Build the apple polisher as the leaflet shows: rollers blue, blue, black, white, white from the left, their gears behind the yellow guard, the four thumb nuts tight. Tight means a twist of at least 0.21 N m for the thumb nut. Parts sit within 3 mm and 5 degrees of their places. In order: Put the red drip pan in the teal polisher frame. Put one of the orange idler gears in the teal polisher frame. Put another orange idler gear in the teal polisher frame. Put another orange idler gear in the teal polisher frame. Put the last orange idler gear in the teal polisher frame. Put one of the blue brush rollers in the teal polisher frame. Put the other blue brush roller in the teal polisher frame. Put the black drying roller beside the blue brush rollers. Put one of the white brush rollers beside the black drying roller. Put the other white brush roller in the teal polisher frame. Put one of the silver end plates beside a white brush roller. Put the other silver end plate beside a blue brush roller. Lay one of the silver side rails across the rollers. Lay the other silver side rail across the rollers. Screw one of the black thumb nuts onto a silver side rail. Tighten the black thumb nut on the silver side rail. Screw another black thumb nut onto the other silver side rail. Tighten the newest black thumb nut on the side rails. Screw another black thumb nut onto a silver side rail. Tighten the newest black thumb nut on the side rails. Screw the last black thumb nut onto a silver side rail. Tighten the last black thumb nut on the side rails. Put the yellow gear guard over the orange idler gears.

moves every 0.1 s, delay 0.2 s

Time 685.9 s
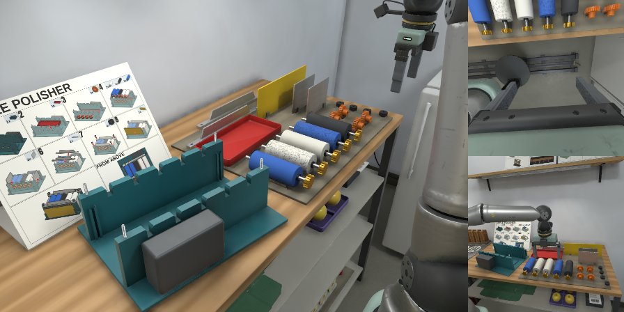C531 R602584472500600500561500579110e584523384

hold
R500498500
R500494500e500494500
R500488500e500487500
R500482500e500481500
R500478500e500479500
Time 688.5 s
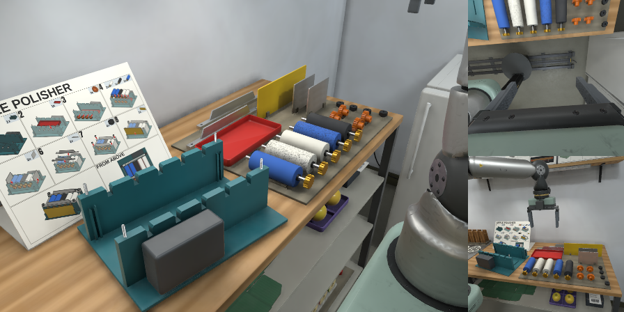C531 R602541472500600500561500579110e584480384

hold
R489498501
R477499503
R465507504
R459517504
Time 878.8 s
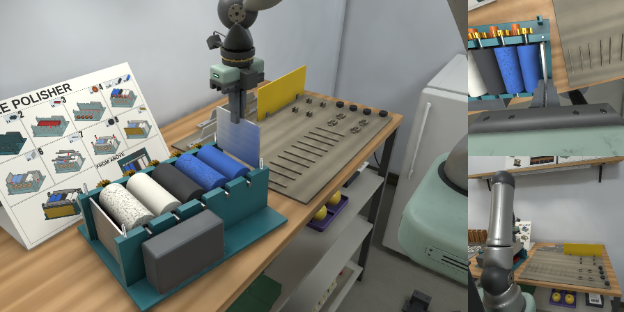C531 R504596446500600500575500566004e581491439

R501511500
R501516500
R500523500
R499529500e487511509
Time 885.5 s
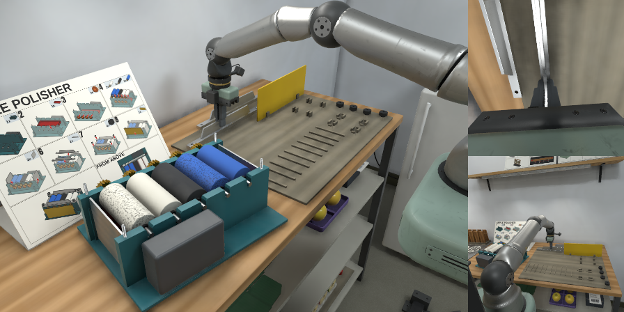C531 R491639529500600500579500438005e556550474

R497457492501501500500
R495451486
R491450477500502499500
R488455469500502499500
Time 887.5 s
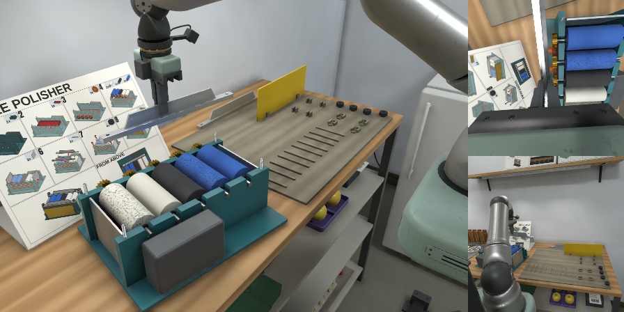C531 R460592445499600500567500426005e547518427

R490520473
R496521488
R499513498
R500505500
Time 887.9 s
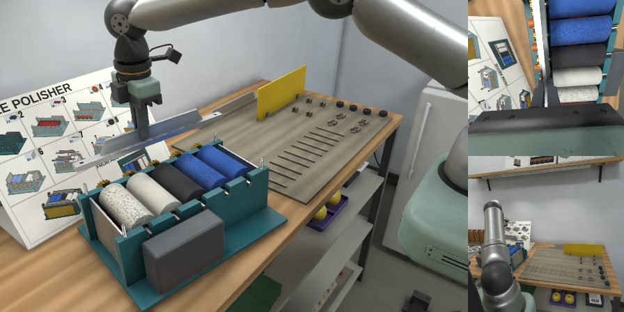C531 R454598429499600500566501425005e543524421

hold
hold
hold
hold
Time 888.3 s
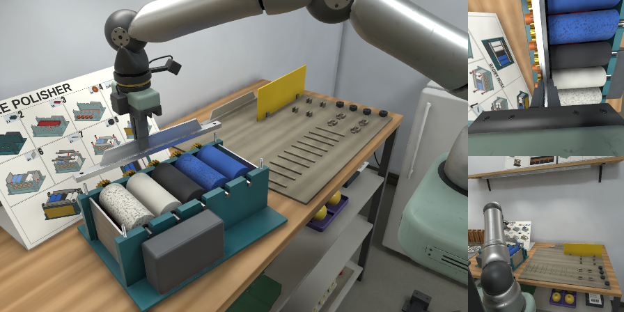C531 R454601429499600500566500425005e543524421

R500502500500501499500e499503504
R500506500
R500508500
R501507499
R501506500
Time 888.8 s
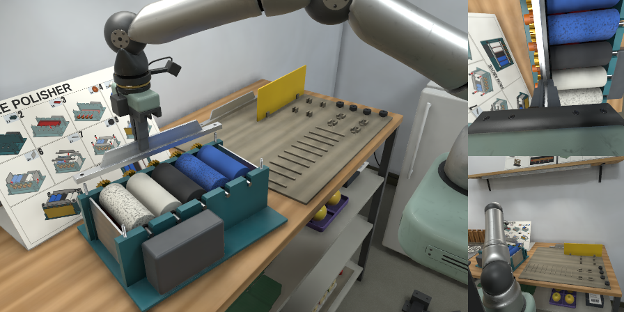C531 R454603429500600500565500424005e542526423

R500505500
R500503500
hold
hold
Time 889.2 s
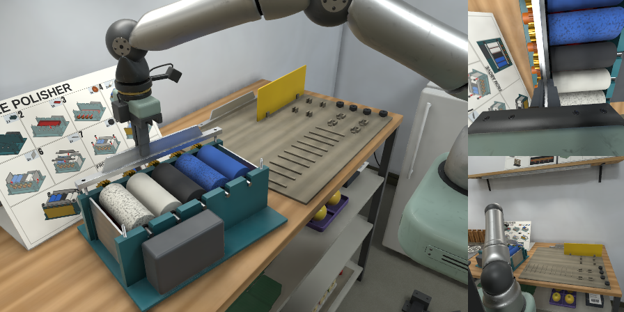C531 R454606429500600500565500424005e542526423

hold
hold
R500503500
R500507499
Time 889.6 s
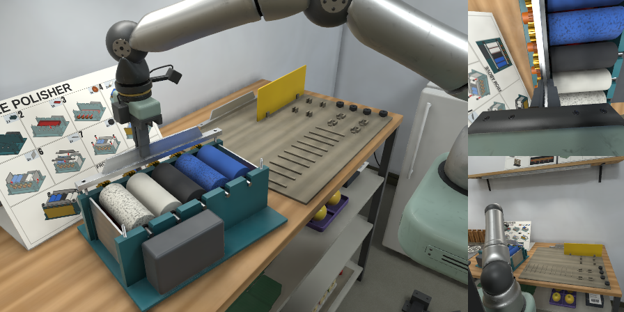C531 R454606429500600500565500424005e542526423

R501509499
R501507500
R500505500
R500504500
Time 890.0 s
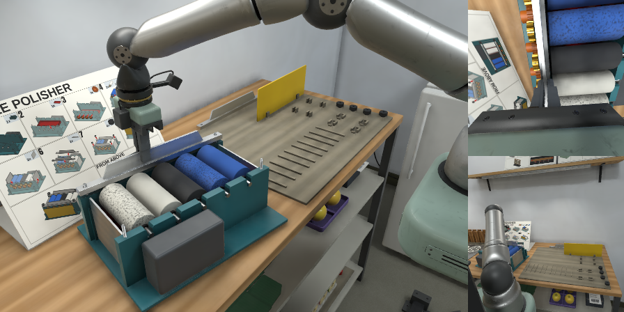C531 R454610429500600500566500425005e541527423

R500502500
hold
hold
hold
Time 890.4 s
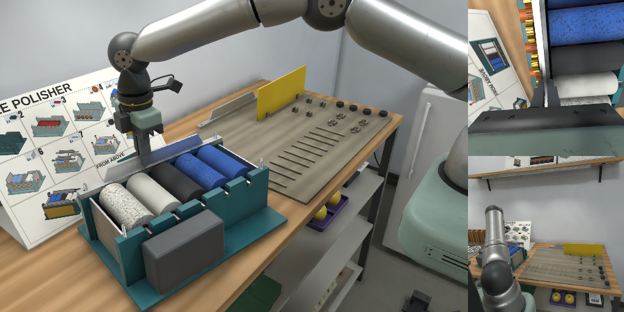C531 R454611429500600500566500424005e541528423

R500501500500500500519
hold
hold
hold
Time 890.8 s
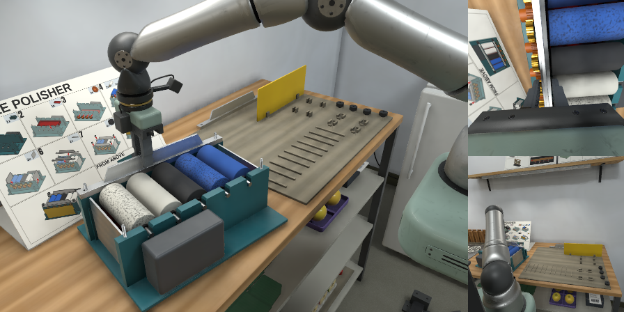C531 R454611429500600500566500424024e541528423

hold
hold
R500489500
R501477502500500500516
R502471511
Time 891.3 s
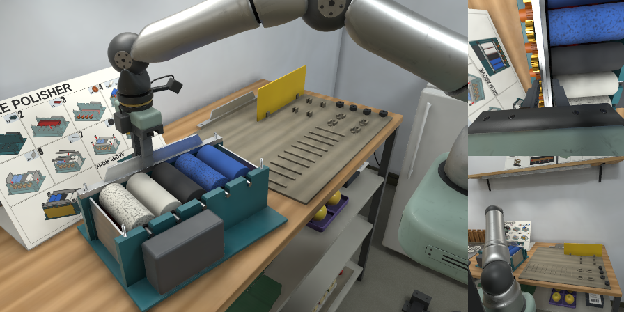C531 R454610429500600500565500424024e541527423

R503474523501499501500
R505483536502498501500
R507492544502497502500
R507504545502497502500
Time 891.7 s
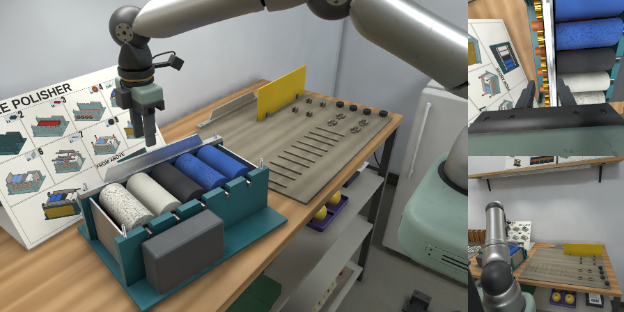C531 R455599438498600501567502426040e544523426

R506510540
R504516526501499501500
R502518514501499501500
R501512505
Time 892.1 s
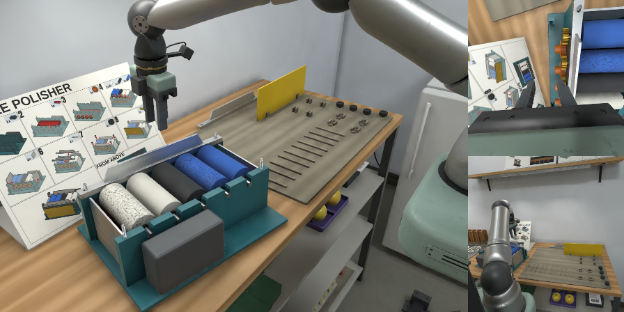C531 R458603455496600503569505428040e546523433

hold
hold
hold
hold
B500491500
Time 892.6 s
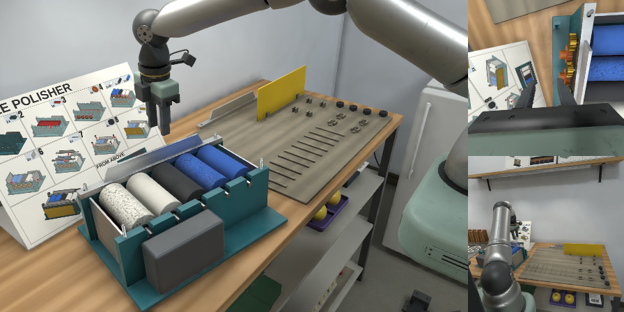C531 R458606456496600504569506428040e546524434

B499476500
B499461500
B500451500
B500447501
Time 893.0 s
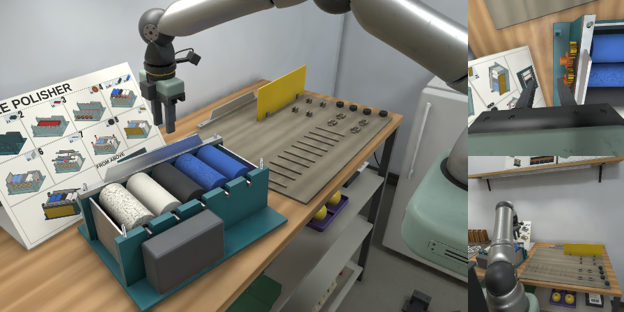C531 R464606463496600504569506428040e551524441

B500450501
B500459500
B499473500
B499489500
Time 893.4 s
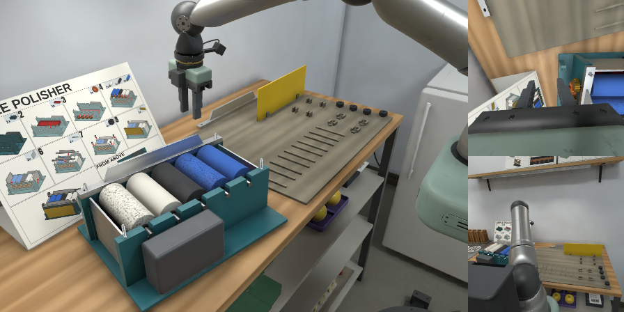C531 R477606481496600503569506428040e564524458

hold
hold
hold
hold
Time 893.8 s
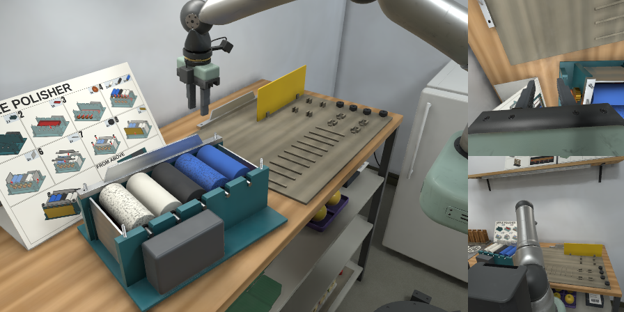C531 R478606482496600504569505428040e566524460

hold
hold
R502494508
R503489518501499501500
R505492532
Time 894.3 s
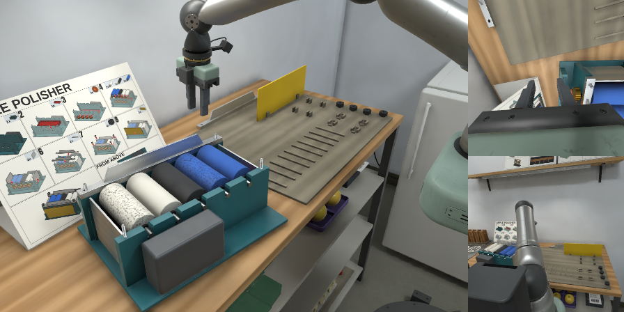C531 R478605482496600504569506428040e566523461

R507501541501498501500
R507508547502497502500
R508510547502497502500
R508512547502497502500
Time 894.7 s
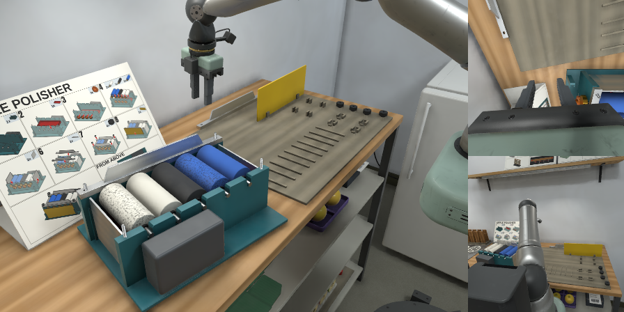C531 R481604498494600505571508430040e568524468

R507514548503497503500
R507515547503497503500
R507516546503497503500
R507518545502498502500
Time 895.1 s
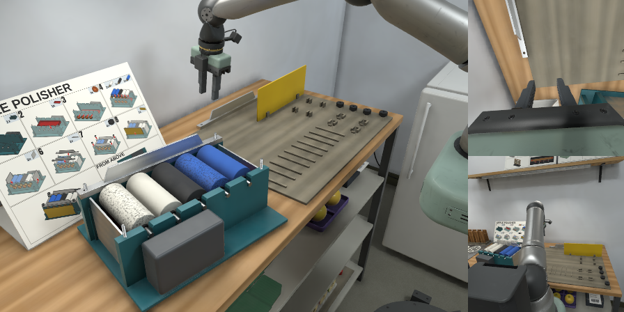C531 R484609518490599508574513434040e570529478

R507520544502498502500
R506523540502498502500
R504525533502498501500
R500525520
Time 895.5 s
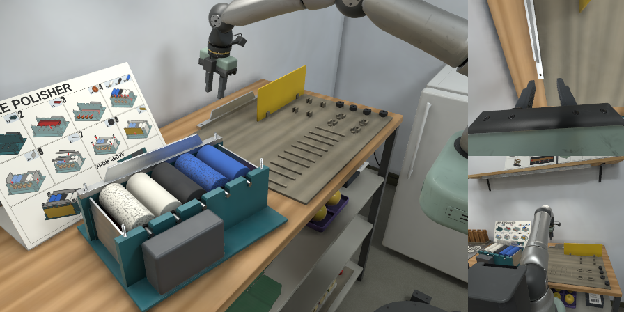C531 R487618538486598511576517437040e571540488

R499522509
R499512502500500501500
hold
hold
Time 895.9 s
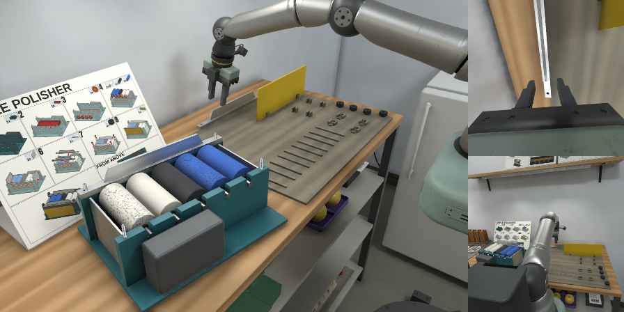C531 R487628546486598512577518438040e570549491

hold
R505503508
R511506517
R517509523
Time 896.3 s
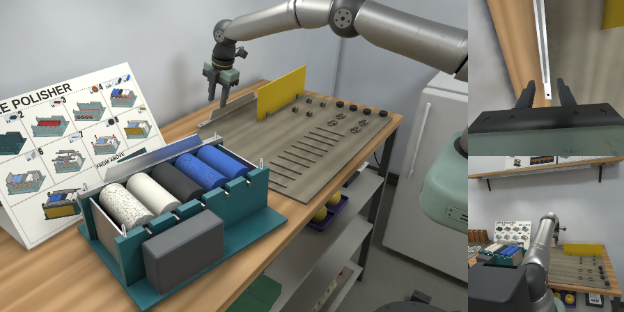C531 R487628546485598512576519438040e570549492

R518510525
R515512523
R510515518
R505517511
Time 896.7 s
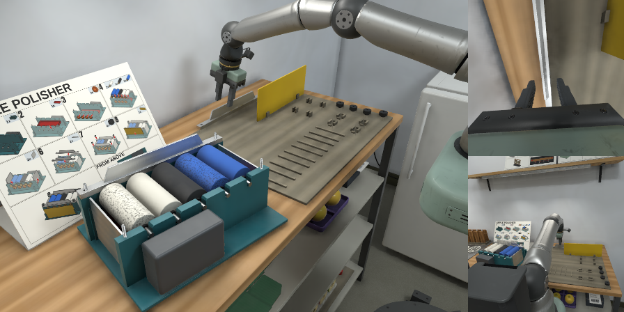C531 R494632556485598512576519438040e573552497

R500516505
R499510502
hold
hold
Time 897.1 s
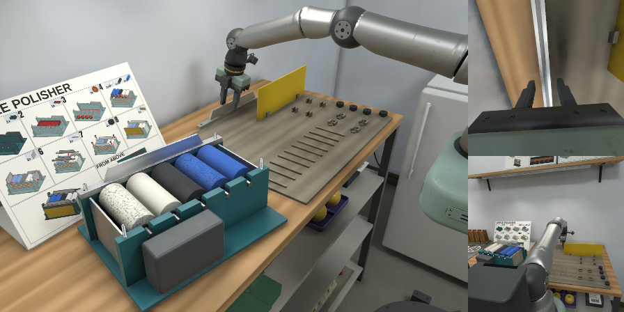C531 R496639560485598511576519438040e573559499

R500500500501500500460
hold
R500500500500500500500
hold
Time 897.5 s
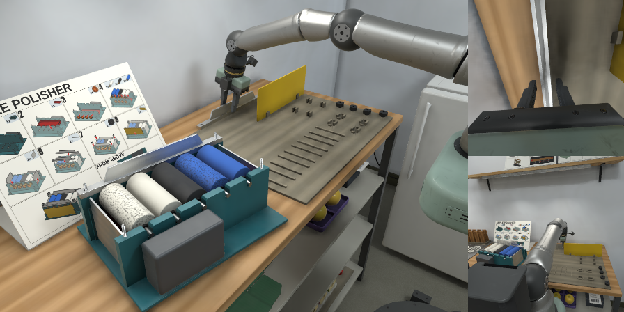C531 R496639560485598512576519438006e573558499

hold
hold
R500487499
R499472496
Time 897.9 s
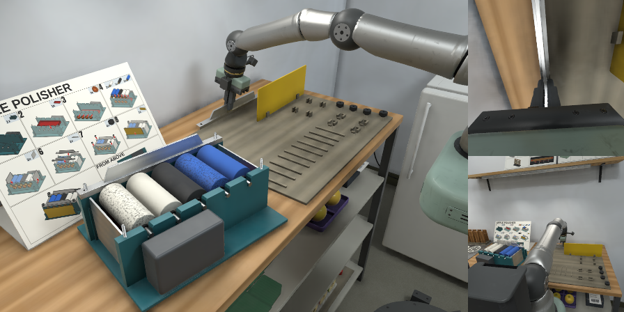C531 R496639560485598512576519438005e573558499

R498457489500501500500
R498453479499501499500
R497454469e503454484
R496460461499501499500e504455480
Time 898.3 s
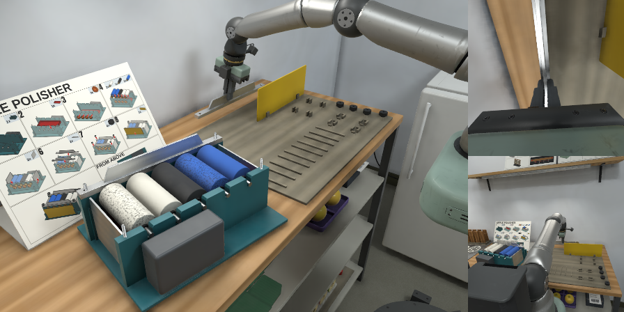C531 R495623555486598511576518437005e574545496

R495467455499501498500e503460476
R495473451499501498500
R495478448499502498500
R495481447
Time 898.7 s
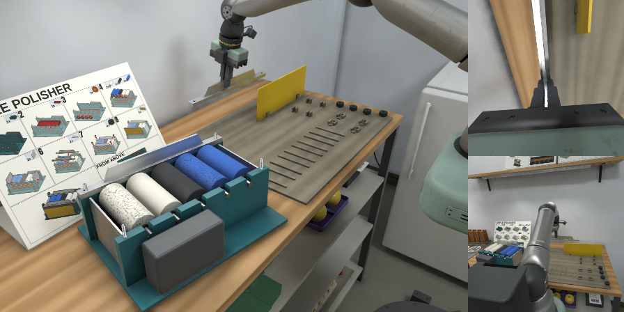C531 R494609536488599510575516436005e576526486

R494484447499501498500
R495487446498502498500
R494489445498502498500
R494490445499502498500
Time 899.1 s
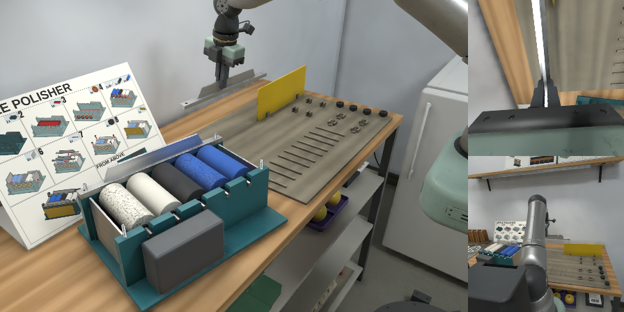C531 R491602513490599508573513433005e576516473

R494492445499502498500
R495493445499502498500
R495493445499501499500
R494494444498501499500
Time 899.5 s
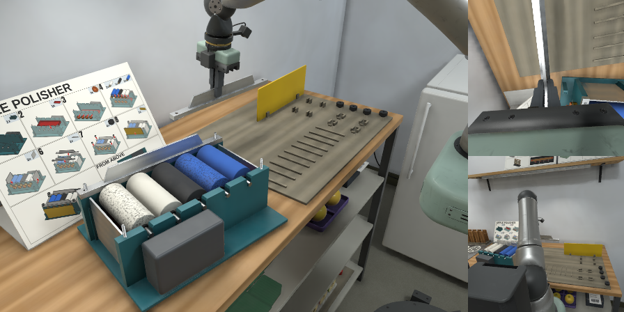C531 R489598488493600507571510431005e575510461

R494494444498502498500
R494495445499502498500e496500479
R494495444499502498500
R495495445498502498500
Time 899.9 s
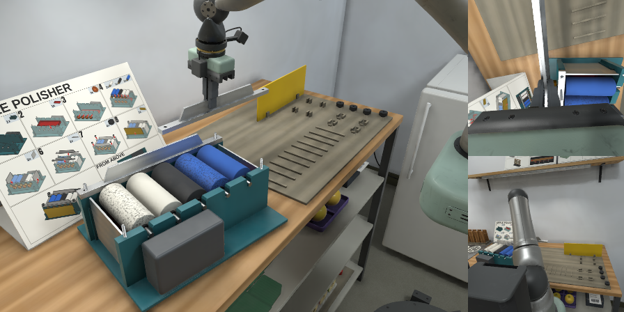C531 R487596464495600505570507429005e574509450

R494496444
R494496444499501499500
R494497444499501498500
R494498445499501498500
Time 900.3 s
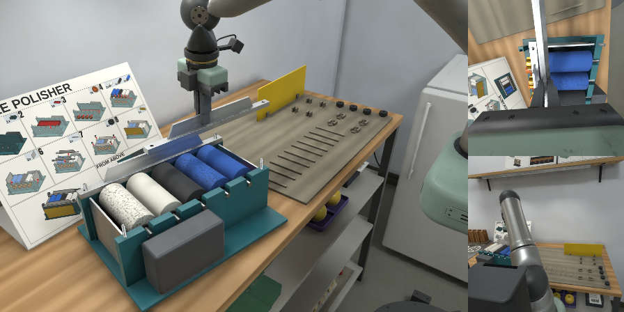C531 R484595439498600503568504427005e572510440

R494499445499502499500
R494499445
R495503446499501499500
R495507451
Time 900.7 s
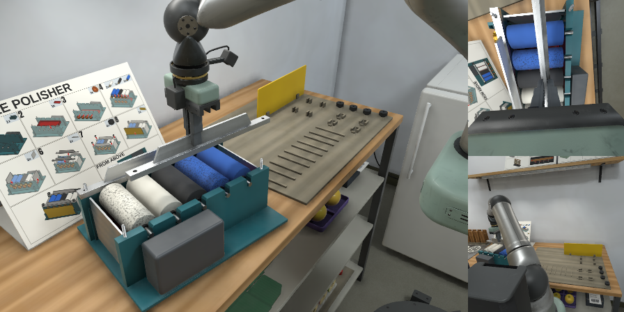C531 R482594415500600501566501425005e569516428

R497513467
R498516483
R499511495
hold
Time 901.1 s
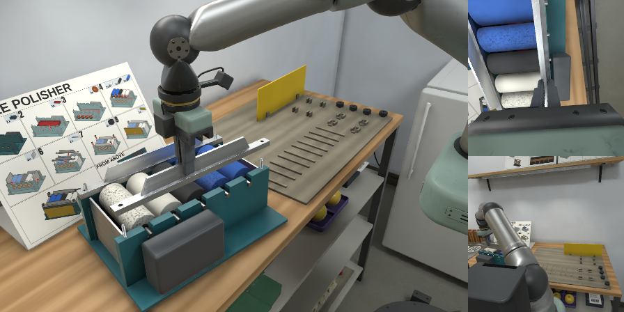C531 R480600399500600501566500425005e566523421

R501499500
hold
hold
R501503500
R501507500
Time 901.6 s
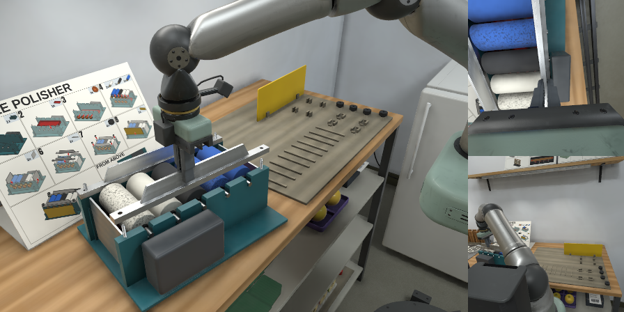C531 R480601399500600501566500425005e566523421

R501508501
R501507501
R500506500
R500506500
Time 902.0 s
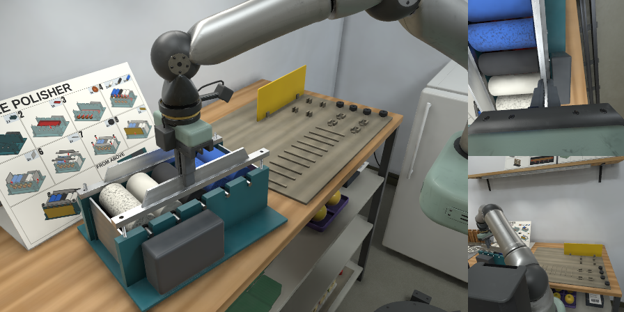C531 R480604399500600501566500425005e565523421

hold
hold
hold
hold
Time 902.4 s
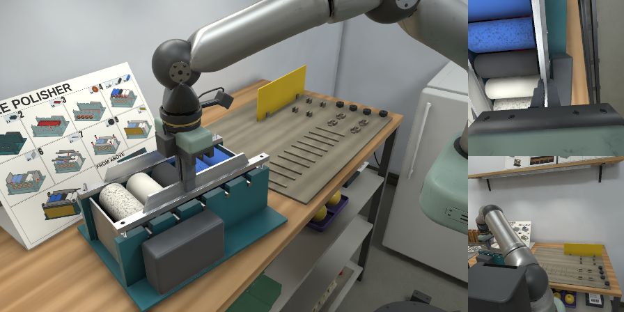C531 R480606399500600501566500425005e565524420

R500500500
R500503500
R500507500
R501508499
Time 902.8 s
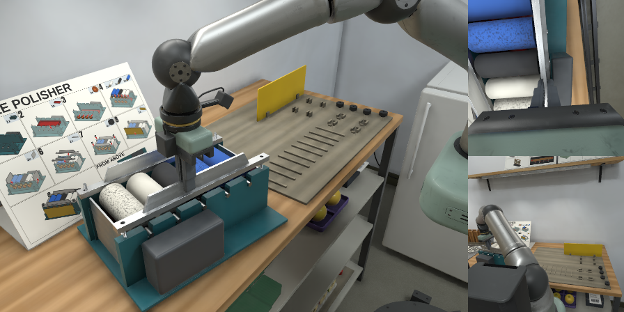C531 R480607399500600501566500425005e565524420

R501508499
R501507500
R500505500
R500502500
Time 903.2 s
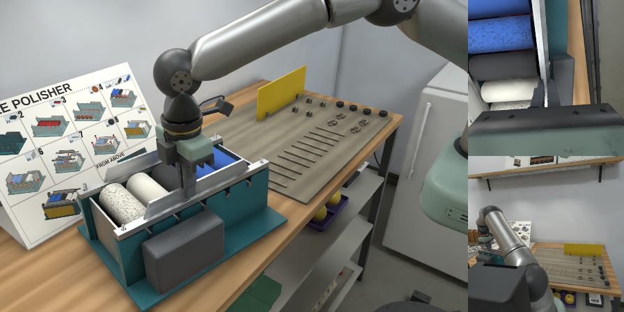C531 R481611399500600501566500425005e564526420

hold
hold
R500502500499500500519
hold
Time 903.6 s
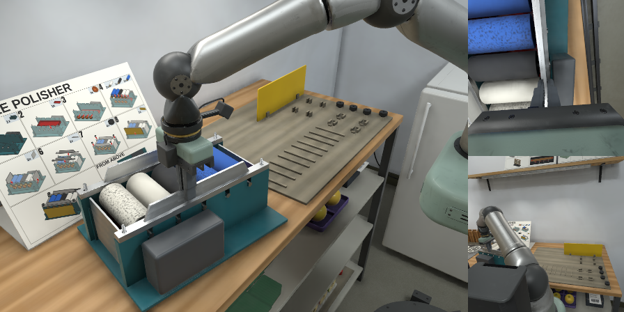C531 R480611399500600501566500425005e564526420

hold
hold
hold
hold
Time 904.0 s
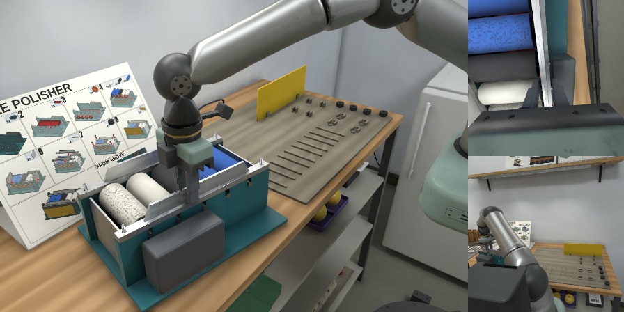C531 R480612399500600500566500425024e564526420

R501486500
R503474503
R513472514500497500500e513474512
R525478526500494500500e521462520
R533485536500491500500e526459523
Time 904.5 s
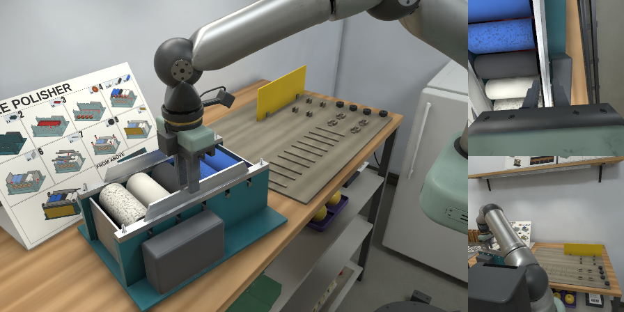C531 R483603401500600500567500426024e567520423

R538492539500490500500e528462524
R539498540500489499500e528467524
R539500541500487499500e527471523
R538502540501486500500e526475522
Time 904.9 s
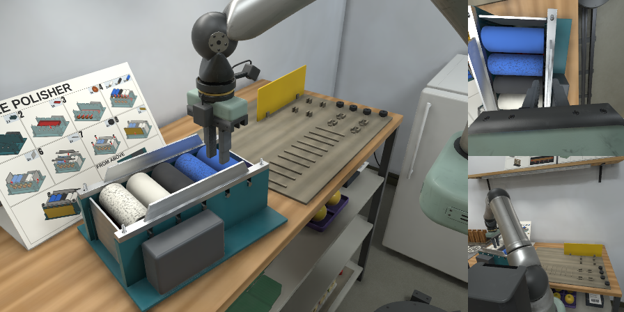C531 R499599418500600500577500437024e580503433

R538504541501485500520e526478521
R539505540500484499500
R538505540500484499500
R538505540500483499500
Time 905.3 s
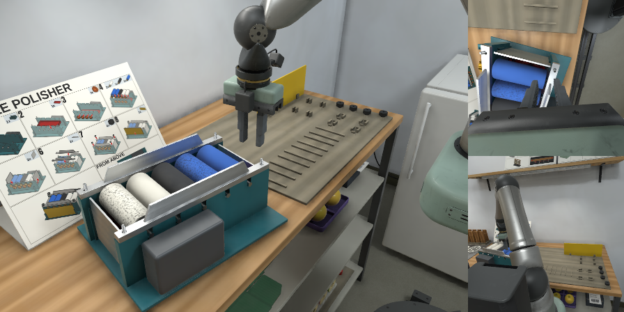C531 R516601436500600500590500456044e591493443

R538506540500482500500
R538507540500482500500
R538507540500481499500
R538507540500481499500
